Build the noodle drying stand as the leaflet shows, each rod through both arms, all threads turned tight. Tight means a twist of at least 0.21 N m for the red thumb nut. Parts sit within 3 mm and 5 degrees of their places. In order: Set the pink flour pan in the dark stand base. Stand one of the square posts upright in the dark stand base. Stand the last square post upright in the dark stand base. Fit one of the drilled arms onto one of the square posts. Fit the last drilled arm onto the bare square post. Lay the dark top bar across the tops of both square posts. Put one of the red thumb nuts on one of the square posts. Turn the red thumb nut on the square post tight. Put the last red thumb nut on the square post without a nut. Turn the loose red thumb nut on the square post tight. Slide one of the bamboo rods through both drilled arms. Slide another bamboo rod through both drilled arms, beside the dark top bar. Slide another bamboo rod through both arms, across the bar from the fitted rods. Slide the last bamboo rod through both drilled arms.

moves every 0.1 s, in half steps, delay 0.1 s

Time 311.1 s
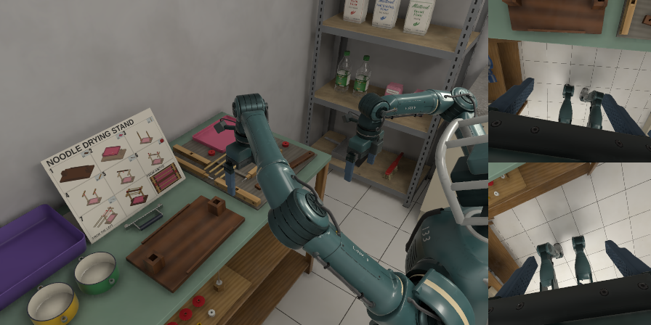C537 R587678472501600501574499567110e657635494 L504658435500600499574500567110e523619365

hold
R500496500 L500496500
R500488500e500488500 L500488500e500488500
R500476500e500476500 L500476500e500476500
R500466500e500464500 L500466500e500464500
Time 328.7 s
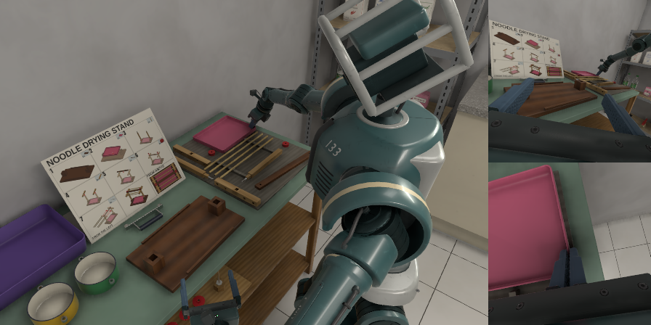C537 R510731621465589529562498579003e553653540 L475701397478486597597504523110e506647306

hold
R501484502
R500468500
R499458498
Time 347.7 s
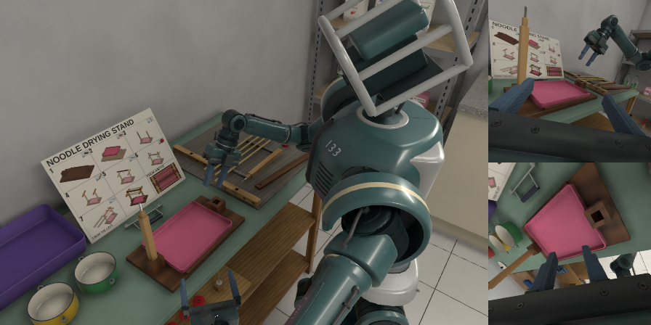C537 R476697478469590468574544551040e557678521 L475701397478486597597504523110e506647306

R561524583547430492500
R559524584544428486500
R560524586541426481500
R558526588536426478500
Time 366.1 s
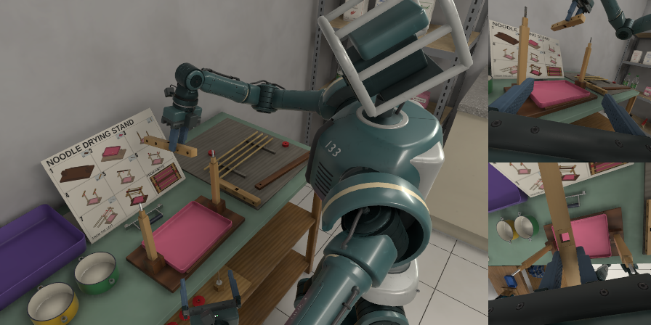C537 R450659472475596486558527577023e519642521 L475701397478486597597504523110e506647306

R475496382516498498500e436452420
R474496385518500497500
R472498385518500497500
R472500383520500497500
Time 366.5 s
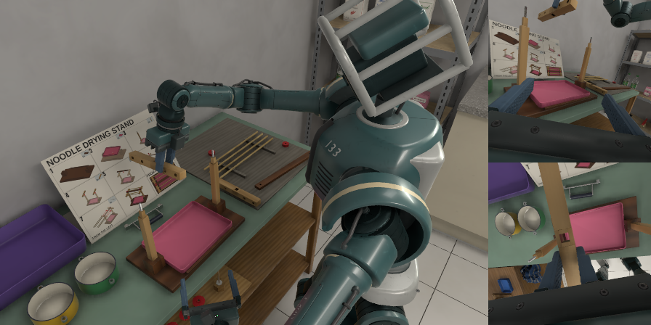C537 R445658447477597498558515580023e505632504 L475701397478486597597504523110e506647306

R473504387520500497500
R475506405518500497500
R481510426516500498500
R487520458510500499500
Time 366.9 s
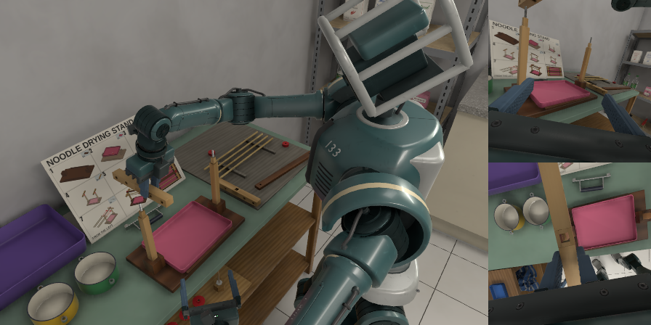C537 R439659426479597512559502581023e498626477 L475701397478486597597504523110e506647306

R494526483
R498520499500500500500
hold
hold
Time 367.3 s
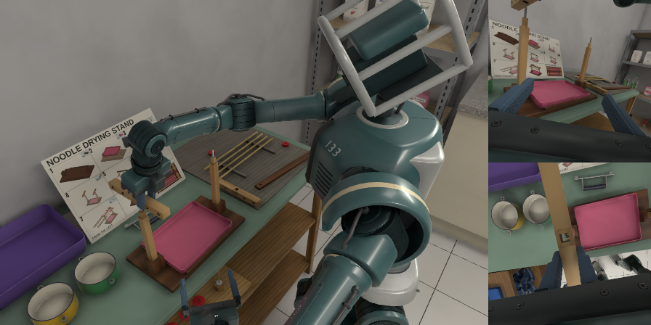C537 R438663422479597515559500581023e498626469 L475701397478486597597504523110e506647306

hold
R500502500
R500504500502500499500
R500508500
R500510500
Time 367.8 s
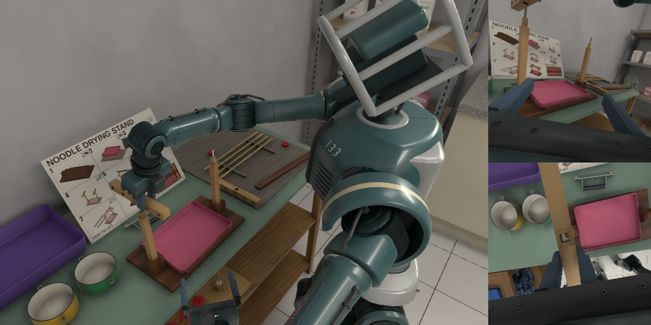C537 R438663422480597516559499581023e498626469 L475701397478486597597504523110e506647306

R500512500
R500512500
R500512500
R500512500
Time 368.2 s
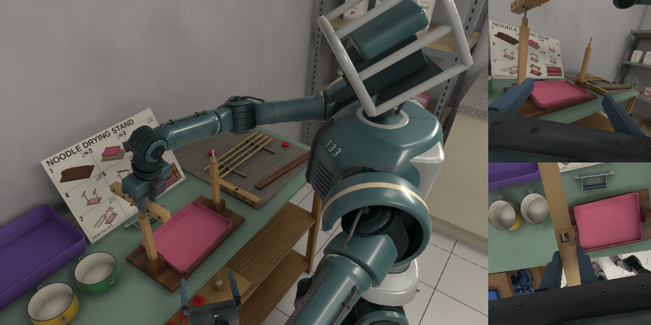C537 R438666422480597516559499581023e498627469 L475701397478486597597504523110e506647306

R500512500
R500510500
R500510500e499496502
R501512502e499498504
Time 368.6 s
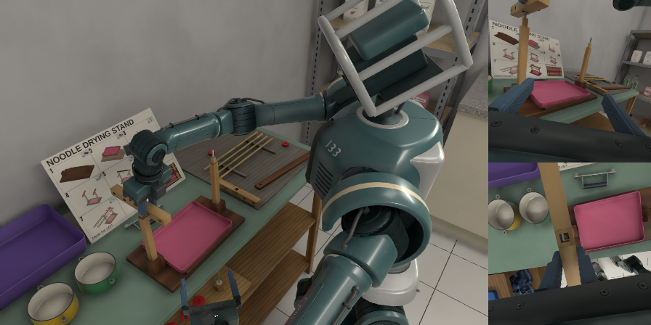C537 R438668422480597516559499581023e498629469 L475701397478486597597504523110e506647306

R501512502
R500512500
R500512500
R500510500
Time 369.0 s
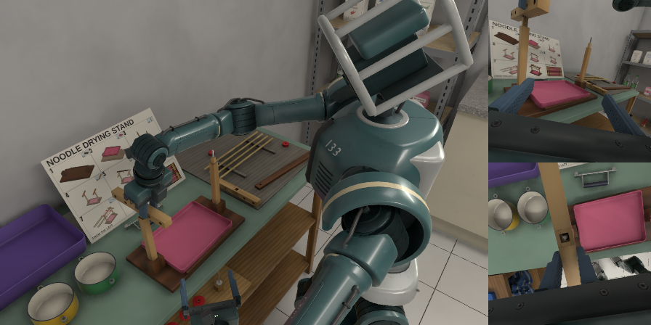C537 R438671422480597516559499581023e498629470 L475701397478486597597504523110e505647306

R500510500
R500512500
R500512500
R500512500
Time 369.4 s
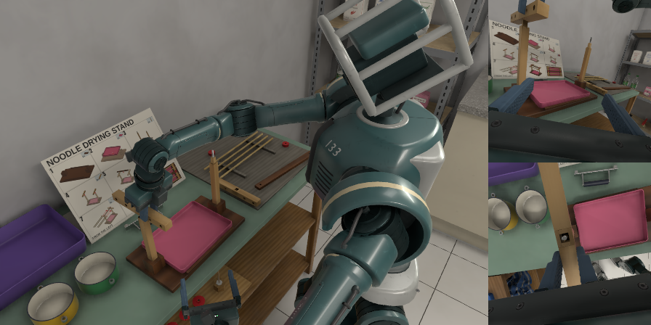C537 R438673422480597516559499581023e498630470 L475701397478486597597504523110e506647306

R500512500
R500512500
R500510500
R500508500
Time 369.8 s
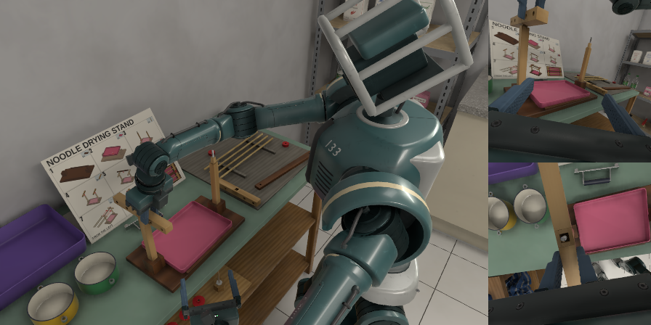C537 R438676422480597516559499581023e498632470 L475701397478486597597504523110e505647306

hold
hold
R500500500500500500517
hold
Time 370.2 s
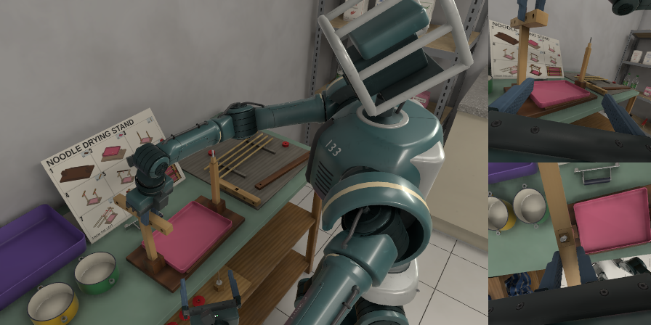C537 R438676422480597516559499581023e498632470 L475701397478486597597504523110e506647306

hold
hold
hold
hold
R500474500
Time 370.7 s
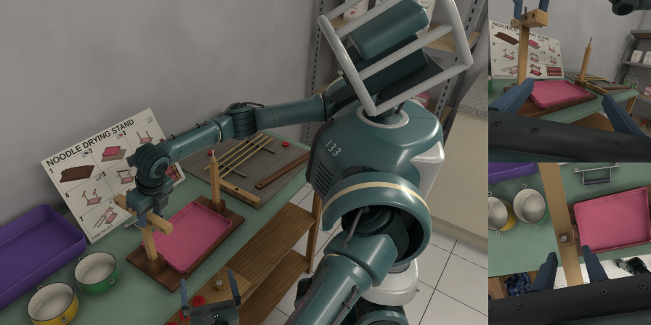C537 R438676422480597516559499581040e498632470 L475701397478486597597504523110e506647306

R502448501499500502500
R513442509497500505500
R525458524496502507500
R543482547494504510500
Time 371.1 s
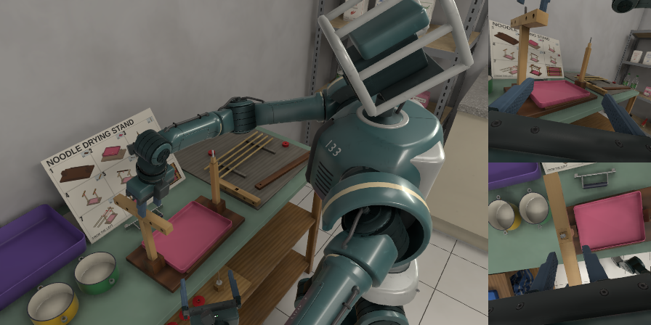C537 R440667423477596515559501581040e498629472 L475701397478486597597504523110e506647306

R559504567495504512500e519524611
R572522578495502512500e531518628
R578532583494502510500e544520627
R580538585494504508500e556532620
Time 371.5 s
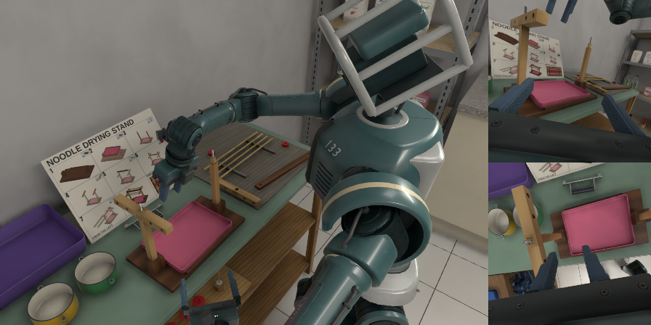C537 R452668437469594511560510580040e501633493 L475701397478486597597504523110e506647306

R580540586495504505500e563534607
R579542587497502505500e571530599
R578544585e578524591
R579544587501502498500e585518587
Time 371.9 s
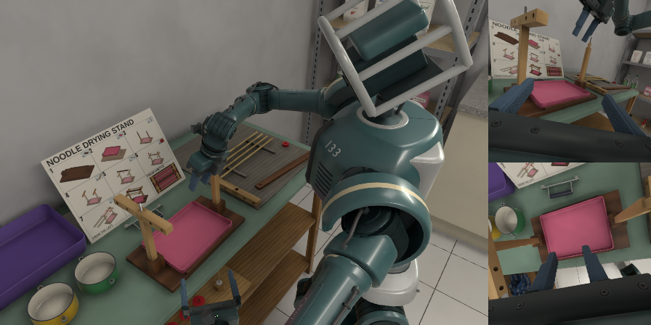C537 R469676455464593508560516578040e514639517 L475701397478486597597504523110e506647306

R577544587502502493500e589512580
R577546587504502491500e594502575
R574548586504500491500
R572552587505500488500
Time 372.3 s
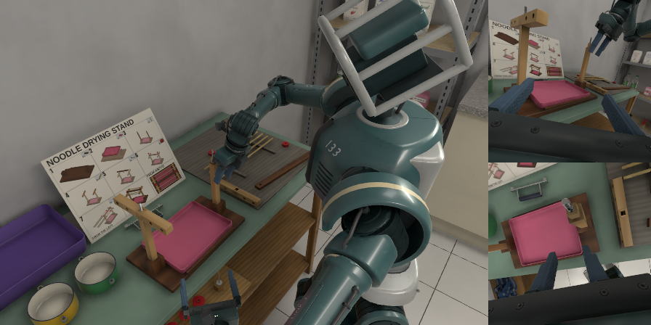C537 R485686473468594510562512578040e532642534 L475701397478486597597504523110e506647306

R568558588505500486500
R562566585507500486500
R554574581507500486500
R534582568506500490500
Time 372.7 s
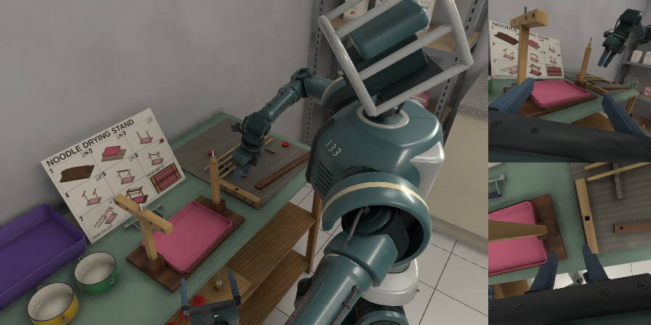C537 R498699492477596514562504578040e553640544 L475701397478486597597504523110e506647306

R518588551502500493500
R502576531
R496558518
R495530505
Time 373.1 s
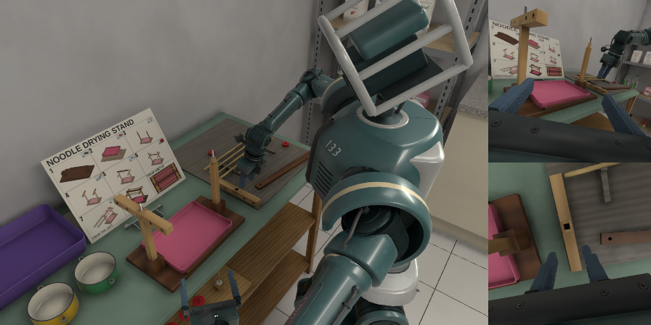C537 R502715501481597515562500579040e561641546 L475701397478486597597504523110e506647306

R498510501
hold
hold
R495520503
R491538506
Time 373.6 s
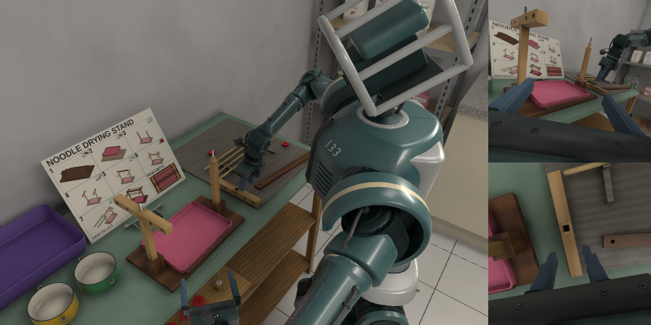C537 R501718502481597515562500579040e561642546 L475701397478486597597504523110e506647306

R491546506
R493540506
R493534504
R495528505
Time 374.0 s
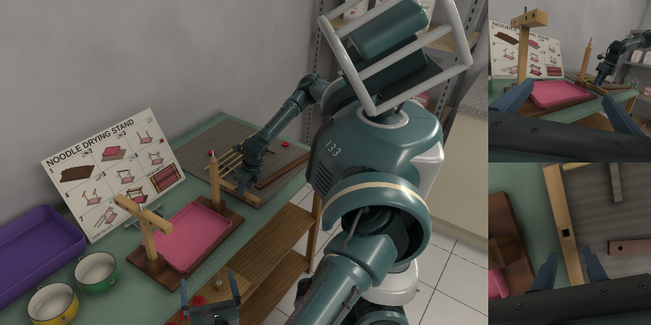C537 R499726503481597515562500579040e560646544 L475701397478486597597504523110e506647306

R497522503
R497514503
hold
hold
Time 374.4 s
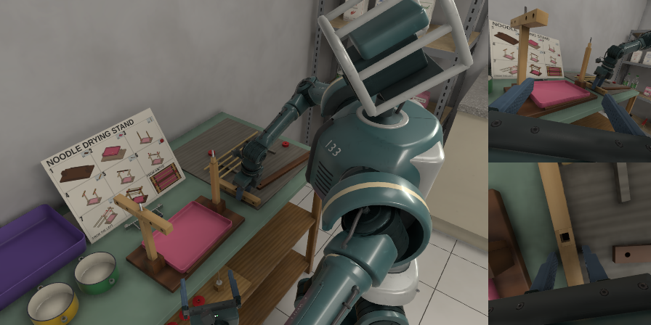C537 R499731504481597515562500579040e559648543 L475701397478486597597504523110e506647306

hold
R500500500500500500460
hold
hold
hold
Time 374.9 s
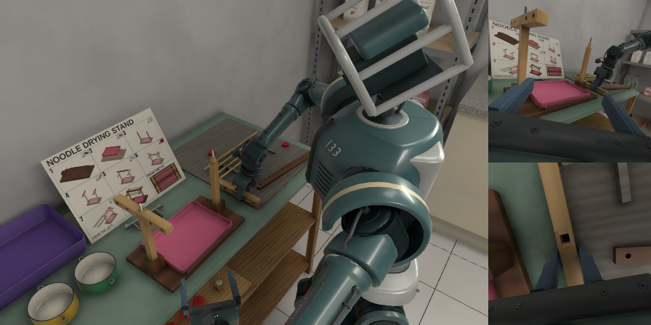C537 R499731504481597515562500579026e559648543 L475701397478486597597504523110e506647306

hold
hold
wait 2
R500472500
R500440500498498499500
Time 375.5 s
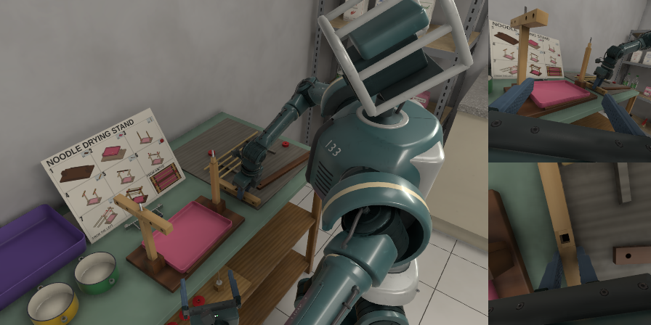C537 R499731504481597515562499579023e559648543 L475701397478486597597504523110e506647306

R493410504486492493500
R487396505472486489500
R482386503466484488500
R481384499468484488500
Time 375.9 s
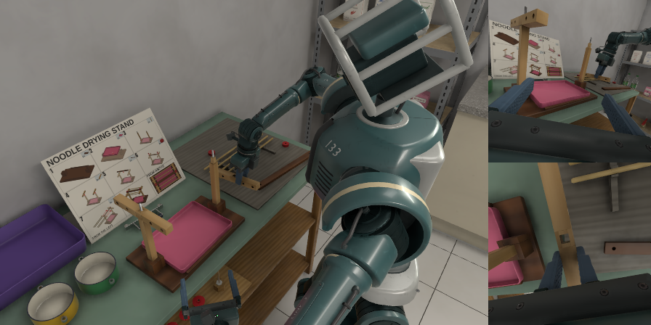C537 R497712505486599501557507582023e563640547 L475701397478486597597504523110e506647306

R477382492475488490500
R475380484481490492500e482472503
R475382476491494496500
R473386468
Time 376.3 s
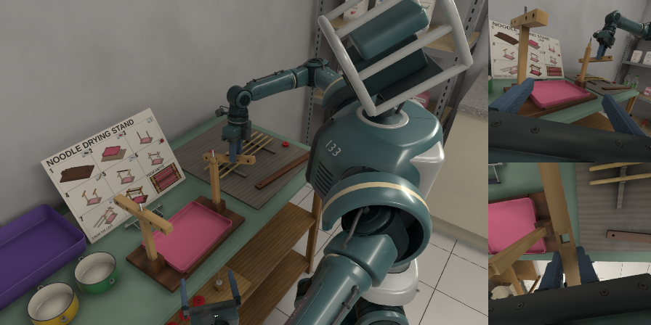C537 R492687502493598484551517584023e562632548 L475701397478486597597504523110e506647306

R472394458509502504500
R470402448519506508500
R469416436528510511500
R471432429532512512500e396470459
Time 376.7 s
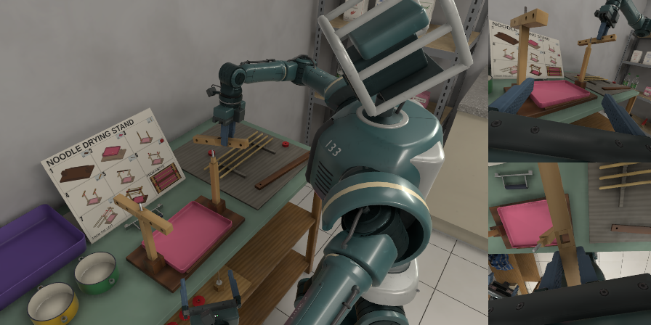C537 R486665493489599492552512584023e550629545 L475701397478486597597504523110e506647306

R477462438528512511500e412464457
R483490453523510510500e437468465
R491518473514506507500
R497530488507504504500
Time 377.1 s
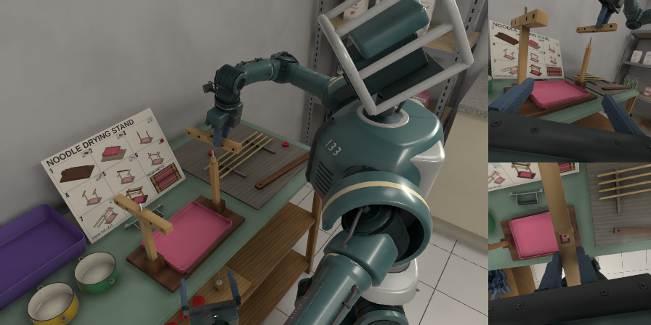C537 R481658481481597513558500581023e532623537 L475701397478486597597504523110e505647306

R499524498
R500510500
hold
hold
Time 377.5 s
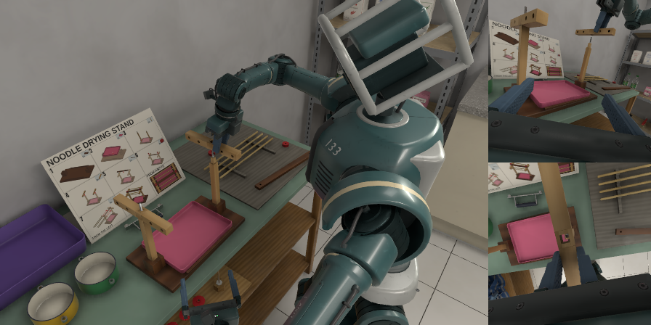C537 R481662480480597515559500581023e530624535 L475701397478486597597504523110e505647306

hold
R501502502
R501506502
R500510500
R500512500
R500512500
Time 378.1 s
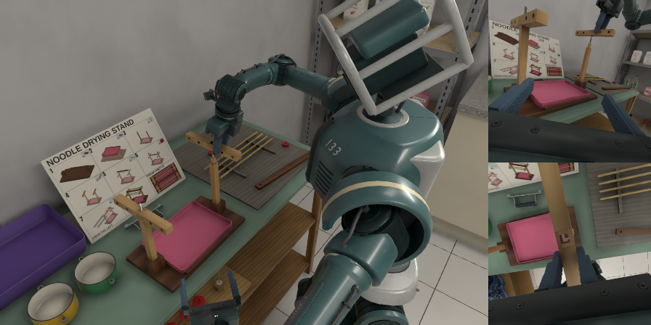C537 R481664480481597515559500581023e530624536 L475701397478486597597504523110e505647306

R500512500
R500512500
R500512500
R500510500
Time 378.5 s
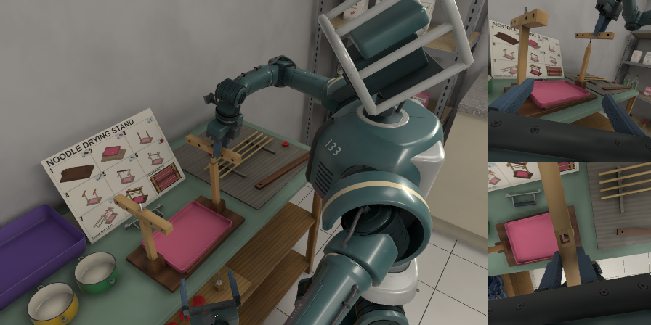C537 R481666480480597515559500581023e531626536 L475701397478486597597504523110e505647306

R500510500
R500512500
R500512500
R500512500
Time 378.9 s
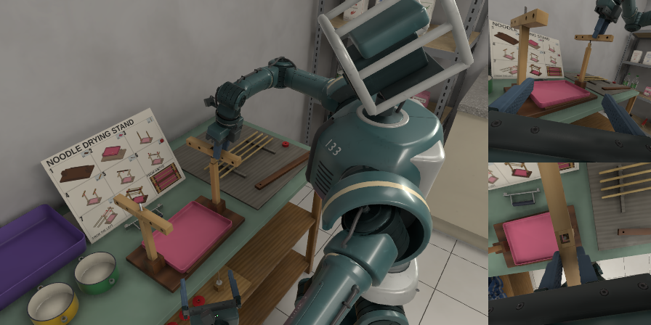C537 R481669480481597515559500581023e531627536 L475701397478486597597504523110e505647306

R500510500
R500510500
R500512500
R500512500
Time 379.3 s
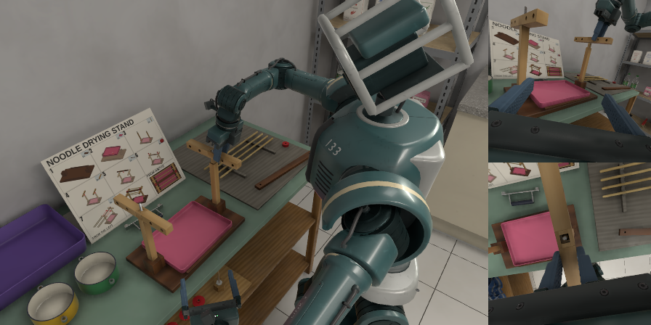C537 R481671480481597515559500581023e531628536 L475701397478486597597504523110e505647306

R500512500
R500510500
R500512500
R500512500
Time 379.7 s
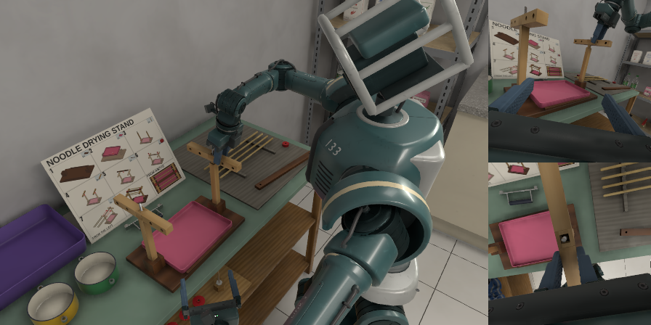C537 R481674480481597515559500581023e531629536 L475701397478486597597504523110e505647306

R500512500
R500510500
R500508500
hold
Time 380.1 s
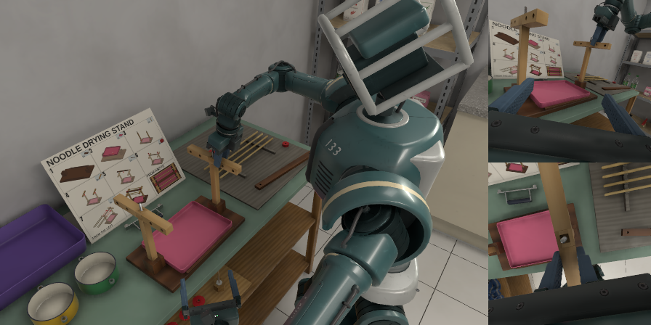C537 R481676480481597515559500581023e532630536 L475701397478486597597504523110e505647306

hold
R500502500502500499517
hold
hold
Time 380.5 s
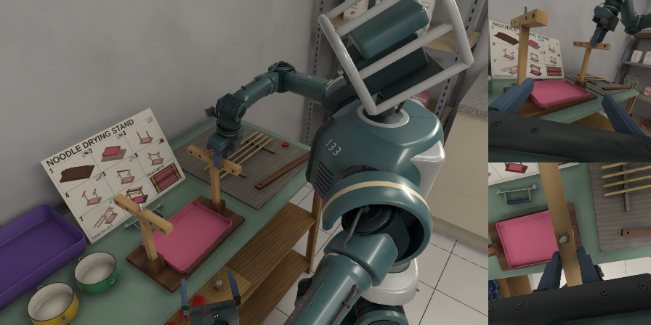C537 R481677480481597516559499581030e532630536 L475701397478486597597504523110e505647306

hold
hold
hold
R502468499498502499506
R505438503496508499500e499470502
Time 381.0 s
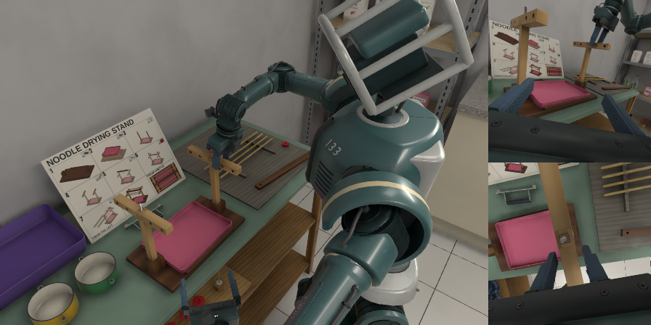C537 R481676480481597516559499581040e531630536 L475701397478486597597504523110e505647306

R518432512491518498500e511466510
R533450524488526495500
R555480544483538492500
R571510560479550491500
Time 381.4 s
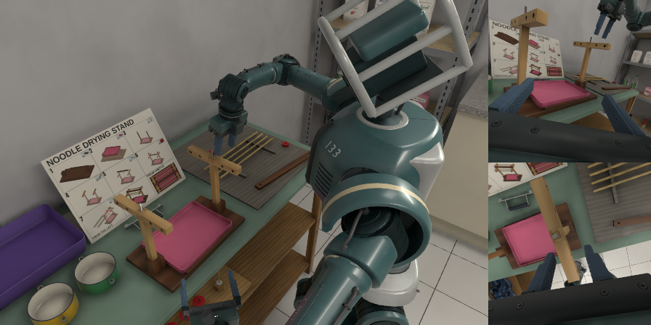C537 R486664484485598511570503571046e534625538 L475701397478486597597504523110e506647306

R582538569479560491500
R585554573481566491500
R581564574485568489500
R577568573487570489500
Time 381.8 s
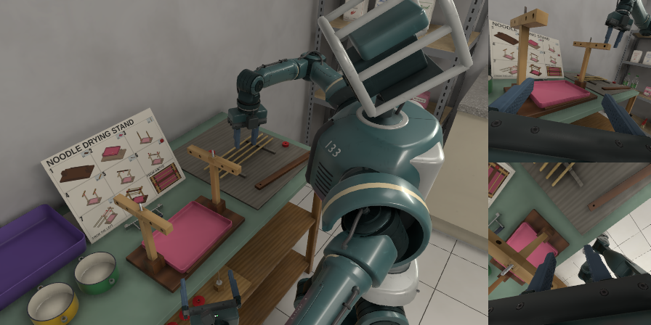C537 R503672499494600501594505533046e558626548 L475701397478486597597504523110e506647306

R573574572491570490500
R571576572494570491500
R569578573498570492500
R567580573500568494500
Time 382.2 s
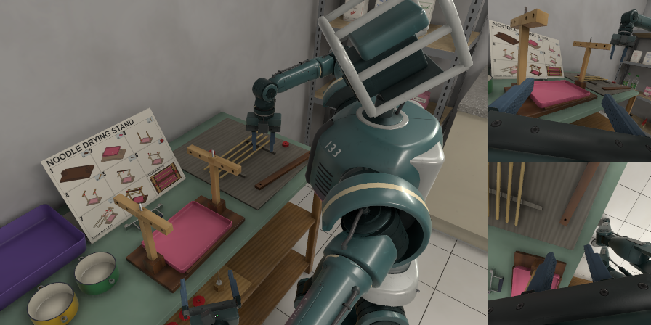C537 R518688514500600496598499483046e583622549 L475701397478486597597504523110e506647306

R563584575503566497500
R559586574504562499500
R554584571506556500500
R545578563506546500500
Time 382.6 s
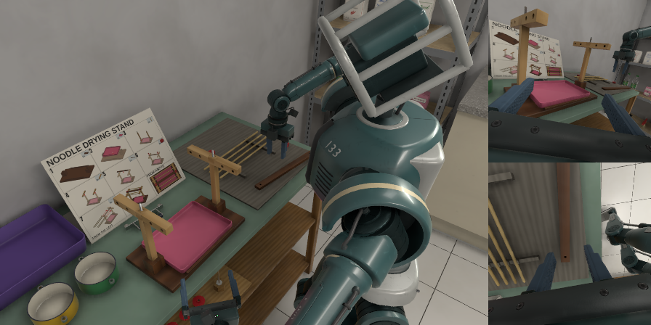C537 R532706530501600498580498440046e595616547 L475701397478486597597504523110e506647306

R529564540504528501500
R513548519
R503526503
hold
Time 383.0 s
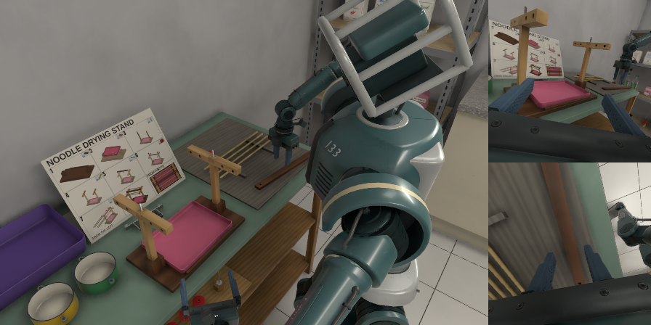C537 R537718537500600500568500427046e595616547 L475701397478486597597504523110e506647306

R500500500500500500500
hold
R500502500
R499520498
R499538498
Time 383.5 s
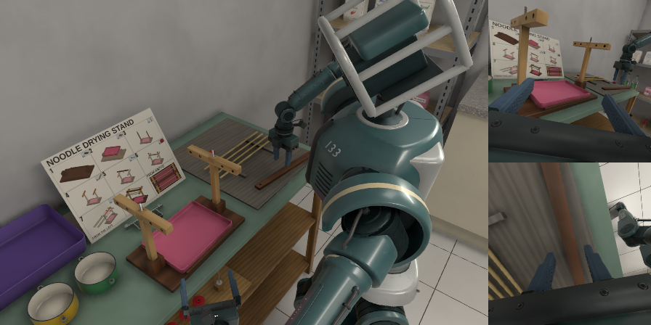C537 R537719537500600501568500427046e595617547 L475701397478486597597504523110e506647306

R500546500
R501542502
R500536500
R500528500
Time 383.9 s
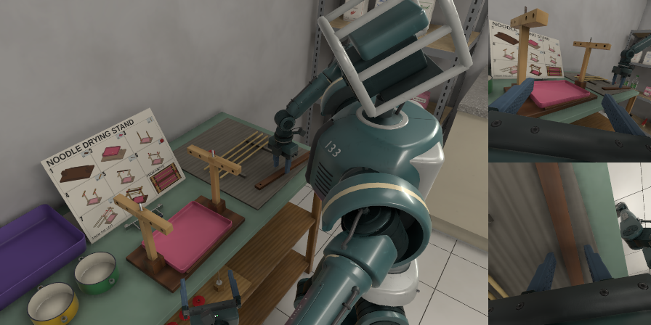C537 R537728537500600501569500427046e590620548 L475701397478486597597504523110e506647306

R500520500
R500514500
hold
R500502500
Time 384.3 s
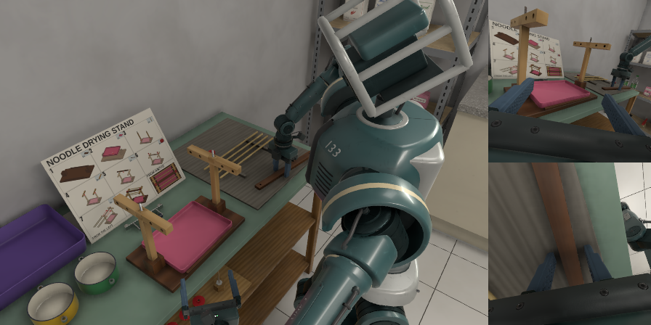C537 R537732537500600501569500427046e588623549 L475701397478486597597504523110e506647306

hold
R500500500500500500460
R500500500500500500460
R500500500500500500460
R500500500500500500465
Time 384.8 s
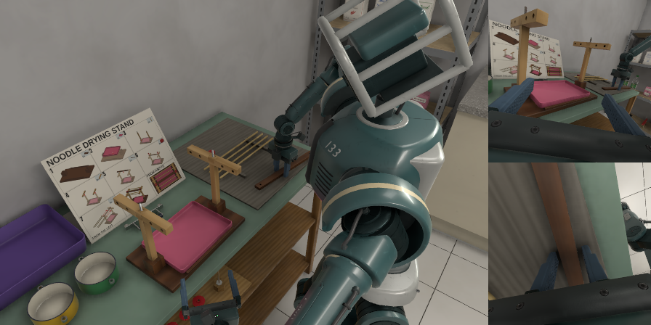C537 R537732537500600501569500427035e588623549 L475701397478486597597504523110e506647306

hold
hold
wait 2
R499470498
R497440495499494502500
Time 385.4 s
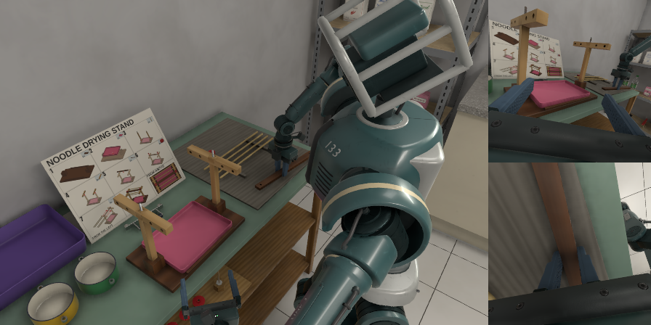C537 R537732537500600501569500427025e588623549 L475701397478486597597504523110e506647306

R480416487495474505500
R465408478492454508500e535480491
R449404470493440512500
R440404462493434514500
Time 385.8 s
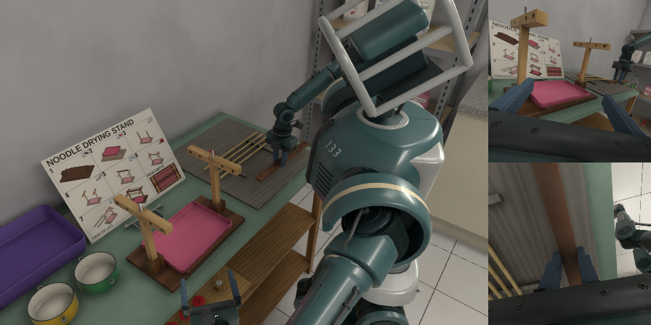C537 R533717535497600497580501440025e595617547 L475701397478486597597504523110e506647306

R437408457495430514500
R435412455498428515500
R433416456500426515500
R434420453502424516500
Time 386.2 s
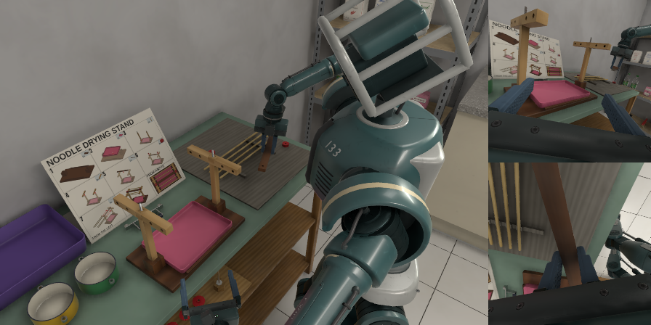C537 R520697526490599490599508485025e595617547 L475701397478486597597504523110e506647306

R433424449504422515500
R433428449504422515500
R432432447506422515500
R432434445510420516500
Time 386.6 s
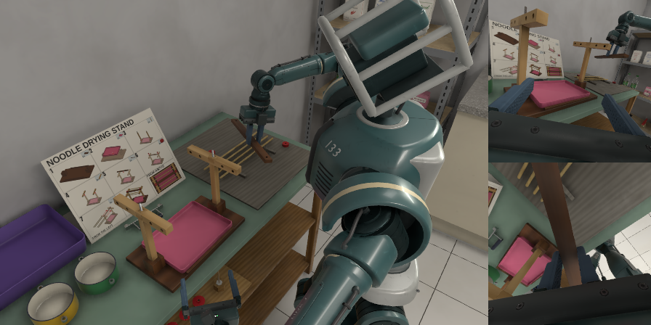C537 R506681515486598485590519539025e584621549 L475701397478486597597504523110e506647306

R431438444512420515500e403512501
R433442441514420513500
R432446437515420511500
R431452435515420509500
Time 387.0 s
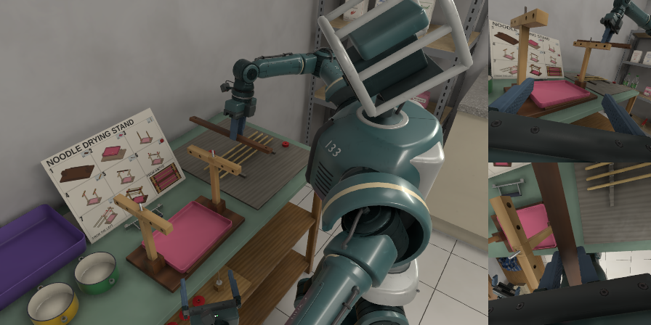C537 R492668503485598485551521583025e565624549 L475701397478486597597504523110e506647306

R430458431515420509500
R432462429516420506500
R434470422518420504500e386482443
R433480418517420502500
